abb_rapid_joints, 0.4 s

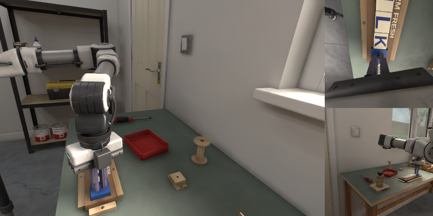R joints -10 96 98 117 88 81 145, 534 -319 844, 0 1 -100, 95 32 1, 8. Torso joints 613. Base. Camera 527 -677 1170, 40 85 -34, 91 -41 5
MoveAbsJ [-10.2,96.3,98.0,117.1,88.0,80.6,145.2], vmax, fine, tool0;
g_MoveTo 7.8;
Set_torso [613.2];
Set_base [0.0,0.0,0.0];

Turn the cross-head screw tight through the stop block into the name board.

MoveAbsJ [-10.2,96.3,98.1,117.1,88.1,80.5,146.2], vmax, fine, tool0;
g_MoveTo 22.8;
Set_base [0.1,-0.1,0.0];
